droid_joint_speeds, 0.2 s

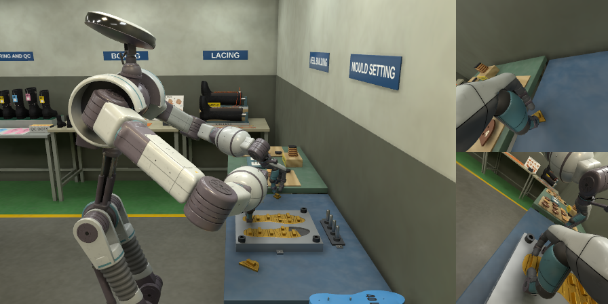R joints 73 37 -89 110 72 -46 -20, 502 62 854, 1 2 -100, 1 100 2, 16, tips 25 32 134, 28 82 135, 9 56 78. L joints 51 57 -56 108 24 -86 91, 656 379 866, 1 0 -100, -71 -70 -1, 6, tips 22 -39 153, 24 -77 155, 9 -54 93. Torso joints 539. Base. Camera 439 -1426 1547, -2 97 -26, 100 1 -1

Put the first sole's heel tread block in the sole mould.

[0.00, 0.00, 0.00, 0.00, 0.00, 0.00, 0.00, 0.99, 0.000, 0.000, 0.000, 0.000, 0.000, 0.000, 0.000, 0.000, 0.000, 0.00, -0.01, -0.01, -0.03, 0.02, -0.01, -0.03, 0.94, 0.000, 0.000, 0.000, 0.000, 0.000, 0.000, 0.000, 0.000, 0.000, 0.000, 0.000, 0.000, 0.00]
